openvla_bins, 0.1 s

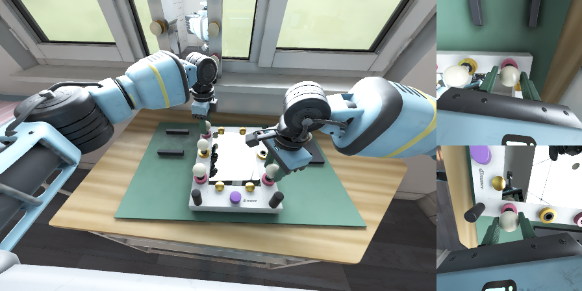R 156 72 416, 0 68 73, -31 -70 65, 38. L -48 -74 560, 1 67 74, 24 -72 65, 47. Base. Camera 459, 0 -67 -74

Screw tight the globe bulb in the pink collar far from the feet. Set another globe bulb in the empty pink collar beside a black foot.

128 129 130 128 130 130 79 128 128 128 128 101 98 108 128 128 128
